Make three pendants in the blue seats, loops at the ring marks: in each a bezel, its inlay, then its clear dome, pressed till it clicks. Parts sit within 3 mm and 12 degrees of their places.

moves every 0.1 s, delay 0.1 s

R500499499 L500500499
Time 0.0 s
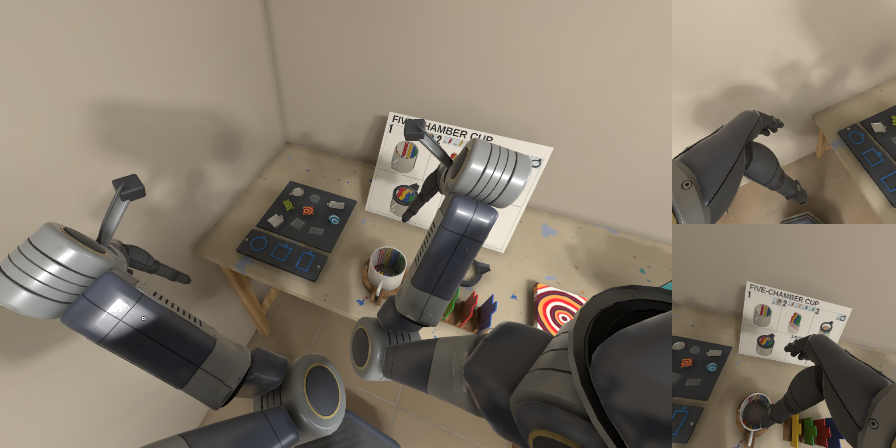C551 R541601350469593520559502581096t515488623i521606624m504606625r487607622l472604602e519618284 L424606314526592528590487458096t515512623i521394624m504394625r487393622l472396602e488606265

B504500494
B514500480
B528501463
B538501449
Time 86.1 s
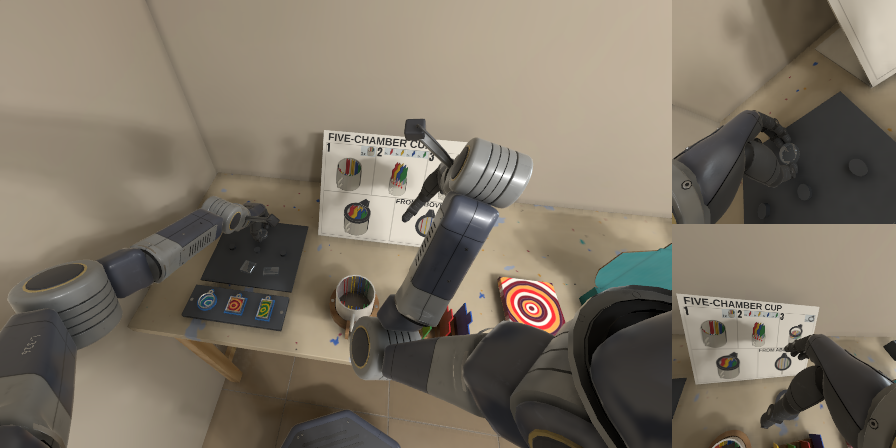C551 R541601350469593520559502581096t515488623i521606624m504606625r487607622l472604602e519618284 L445670382500600500488500401031t515476625i523430626m506430626r490460566l478461559e414587289

Lt500496499i500502499m500501499
Lt500491498i500502499m500502499r500500498l501499498
Lt501489498r500500497
L500496498i500504499m500504499l501500497
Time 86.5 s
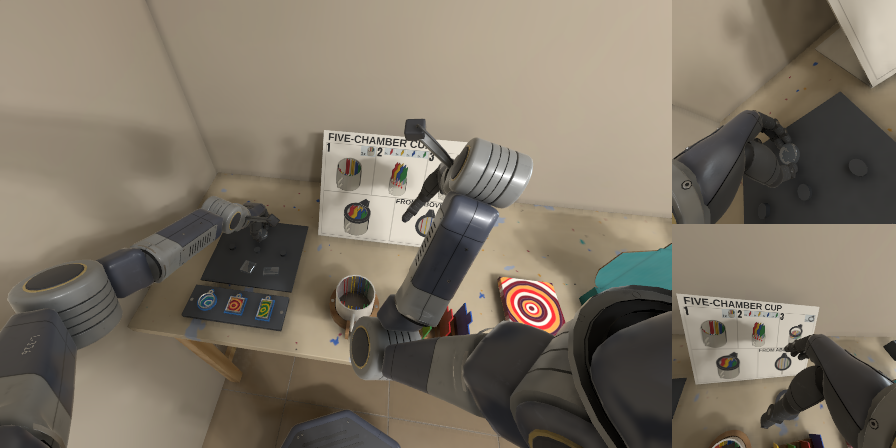C551 R541601350469593520559502581096t515488623i521606624m504606625r487607622l472604602e519618284 L445670382500600500488500401029t515475625i524431626m507431626r490460565l479460558e414587289

L500492498r500500497l500500498
L500486499i499505499r500500497l500500498e496492503
L501482498r500500497l500500498e493488502
L500481497
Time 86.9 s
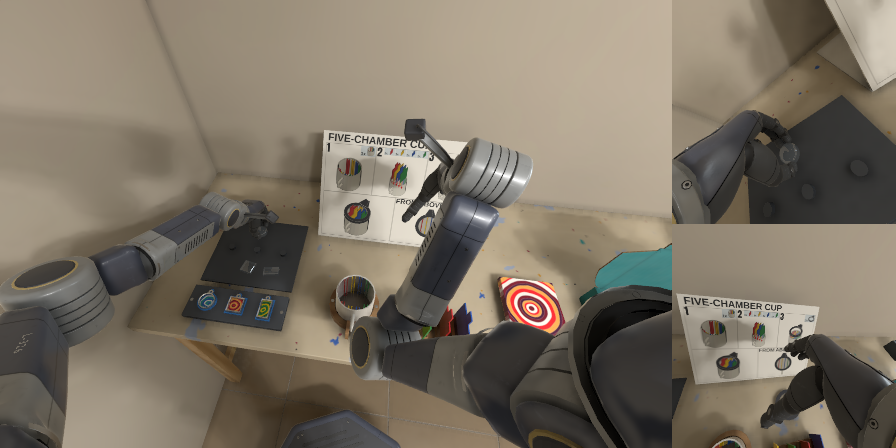C551 R541601350469593520559502581096t515488623i521606624m504606625r487607622l472604602e519618284 L445666382500600500488500401029t515475625i524431625m507431626r490460562l479460556e413585289

L498485494r500499497l500499498
L494490485
L487495472
L481498460t501492498r499499499l500499498
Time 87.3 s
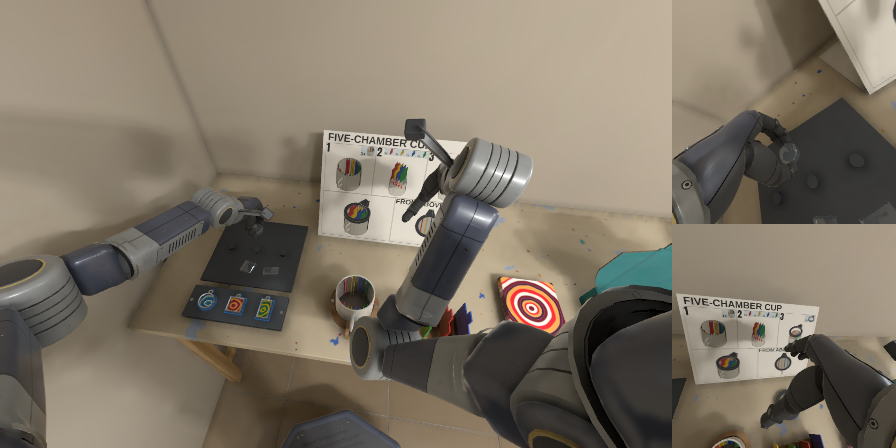C551 R541601350469593520559503581096t515488623i521606624m504606625r487607622l472604602e519618284 L442660375500600500488500401029t515475625i524431625m507431626r490459559l478459553e403581284

L478500452e462499465
L477500448e464499461
L477500448r500499499e468500458
L477500448499500500500e472501455
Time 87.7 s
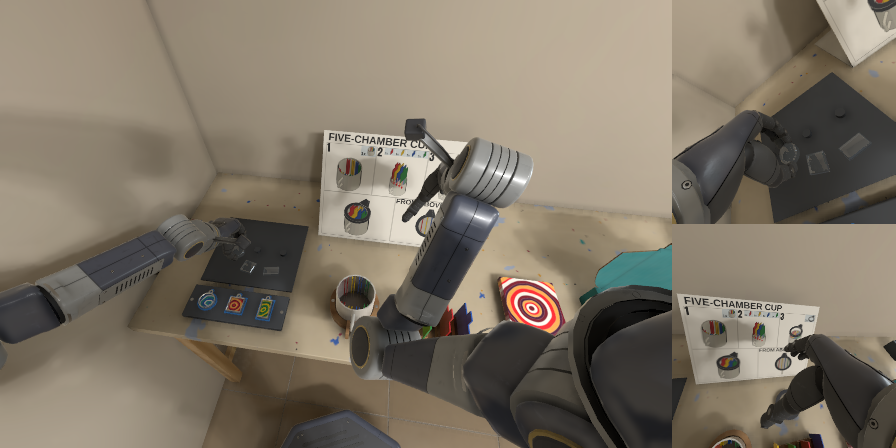C551 R541601350469593520559502581096t515488623i521606624m504606625r487607622l472604602e519618284 L432660354500600501488501401029t515475624i524431625m507431626r490459558l478459552e387581267

L477501448e476500453
L478503451e481499455
L480505456e486499459
L485506467e491498470
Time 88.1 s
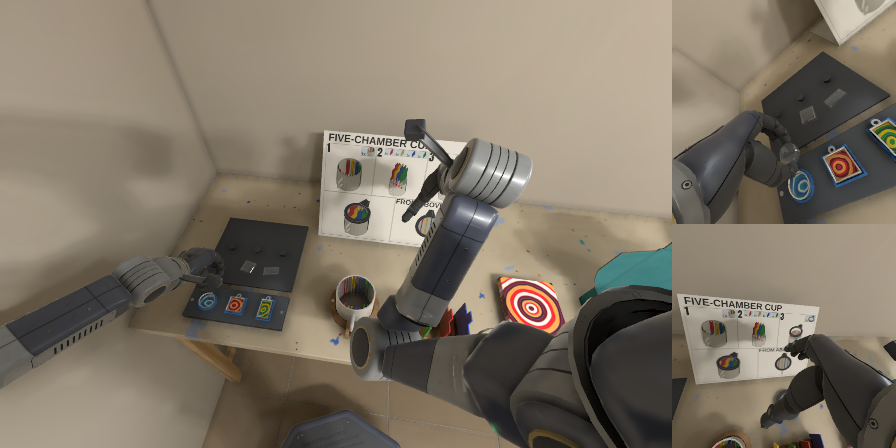C551 R541601350469593520559502581096t515488623i521606624m504606625r487607622l472604602e519618285 L422661334500600501488501401029t515475624i524431625m507432626r490458557l478459552e378582246

L492505481
L497503492
L500501497
hold
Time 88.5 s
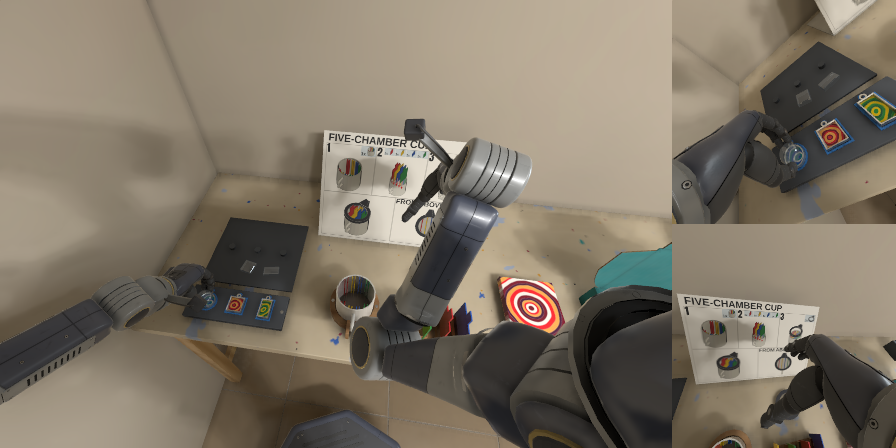C551 R541601351469593520559502581096t515488623i521606624m504606625r487607622l472604602e519618284 L420663328500600500488500401029t515475624i524431625m507432626r490458557l478459552e377582241

hold
hold
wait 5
L501500500
hold
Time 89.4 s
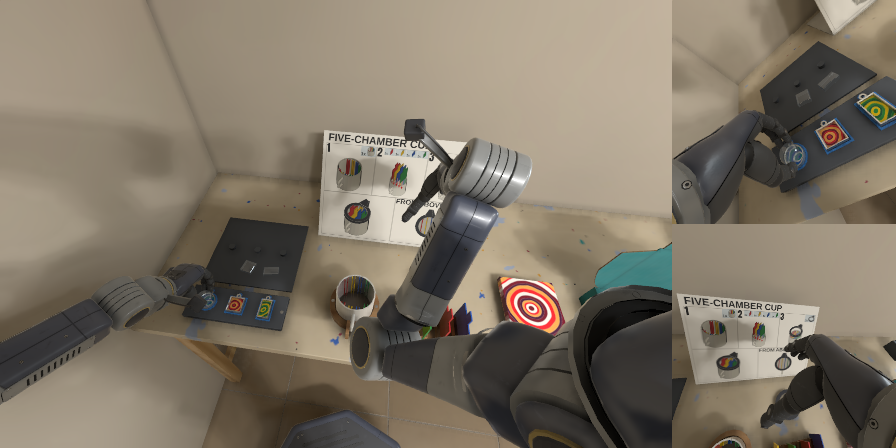C551 R541601350469593520559502581096t515488623i521606624m504606625r487607622l472604602e519618284 L420663329500600500488500401029t515475624i524431625m507432626r490458557l478459552e377582241

hold
hold
L501502499
L501505499
L501505499t502492499
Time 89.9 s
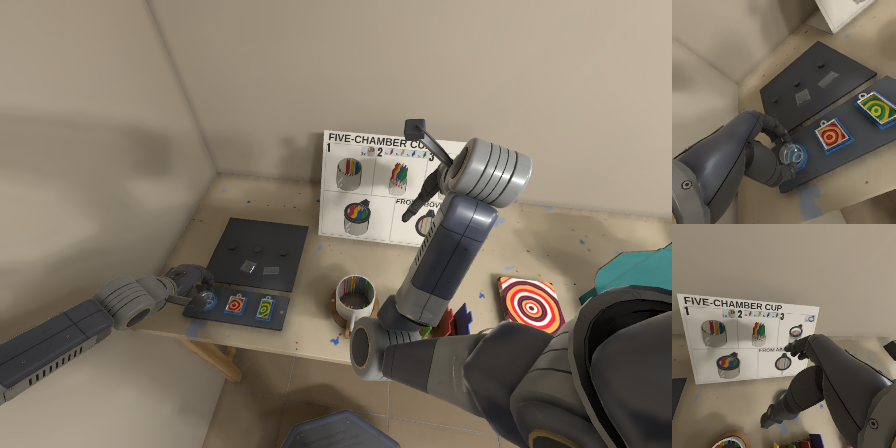C551 R541601350469593520559502581096t515488623i521606624m504606625r487607622l472604602e519618284 L420664329500600500488500401029t515475624i524431625m507432626r490458557l478459552e377583241

L501503499
L500502499
hold
hold
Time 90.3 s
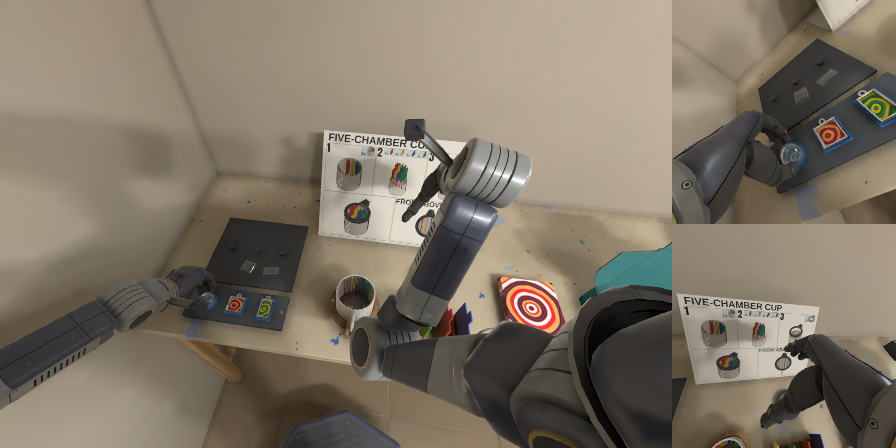C551 R541601350469593520559502581096t515488623i521606624m504606625r487607622l472604602e519618284 L420666329500600500488500401029t517475625i524431625m507432626r490458557l478459552e378583241

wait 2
Lt500496499i500502499m500502499
Lt499500500i500501500m500501500
Lt500502500i500498500m500498500
Lt500503500i500497500m500497500
Lt500503500i500496500m500496500
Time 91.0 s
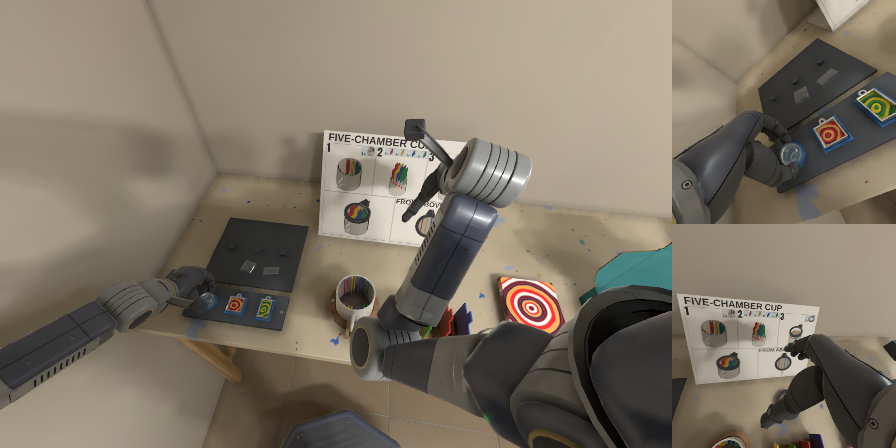C551 R541601350469593520559502581096t515488623i521606624m504606625r487607622l472604602e519618284 L420666329500600500488500401032t516477625i524430626m507431626r490458557l478459552e378583241

Lt500503500i500496500m500496500r500500502l500500501
Lt499502500l501502503
Li500499500r500501506l500501503
Lr500500504l501503504
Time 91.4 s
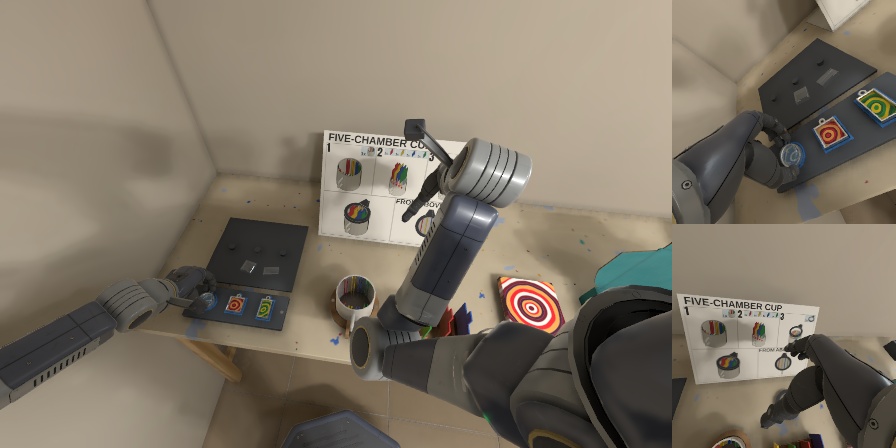C551 R541601350469593520559502581096t515488623i521606624m504606625r487607622l472604602e519618284 L420666329500600500488500401039t516480625i524426625m507426626r490458559l478460554e378583241

Lr500500504l501502503
Lr500500502l501501503
Lr500500502
L501497499
